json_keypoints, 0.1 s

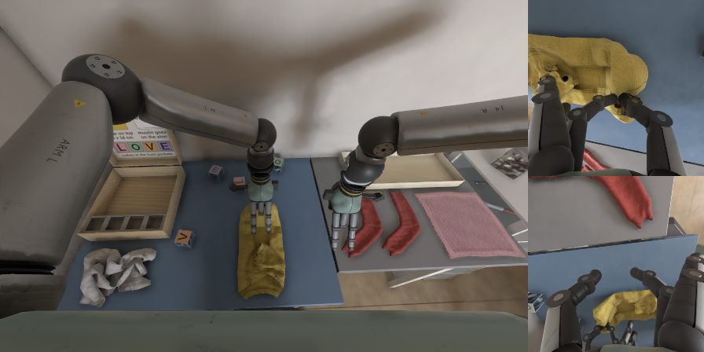R 409 -217 951, -1 0 -100, -100 0 1, 42, tips 0 -31 145, 23 99 132, 0 29 146, -23 101 131. L 459 10 895, -17 1 -99, 99 2 -17, 0, tips 0 13 144, 23 -89 140, 0 -5 143, -23 -78 145. Base. Head 0 52. Camera 131 -2 1507, 61 0 -79, 0 -100 0
{"right": {"points": [409.6, -216.4, 1070.5, 439.7, -216.6, 950.3, 377.6, -216.6, 950.7], "thumb": [0.0, -31.0, 144.8], "index": [23.0, 99.3, 132.1], "middle": [0.0, 28.8, 146.3], "ring": [-23.0, 100.9, 130.8]}, "left": {"points": [478.7, 9.1, 1013.7, 468.4, 10.0, 893.7, 448.7, 9.6, 897.1], "thumb": [0.0, 12.7, 143.8], "index": [23.0, -88.6, 140.3], "middle": [0.0, -4.8, 143.3], "ring": [-23.0, -78.0, 144.8]}, "base": [0.0, 0.0, 0.000], "head": [0.000, 0.909]}

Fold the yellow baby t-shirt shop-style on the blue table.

{"right": {"points": [409.4, -216.5, 1070.3, 439.5, -216.7, 950.0, 377.5, -216.7, 950.5], "thumb": [0.0, -30.2, 144.4], "index": [23.0, 102.2, 129.3], "middle": [0.0, 29.2, 146.4], "ring": [-23.0, 103.1, 128.6]}, "left": {"points": [476.1, 9.1, 1017.3, 464.6, 10.0, 897.5, 444.9, 9.7, 901.0], "thumb": [0.0, 3.6, 139.7], "index": [23.0, -88.7, 139.6], "middle": [0.0, 5.1, 139.0], "ring": [-23.0, -77.9, 145.0]}, "head": [0.000, 0.910]}
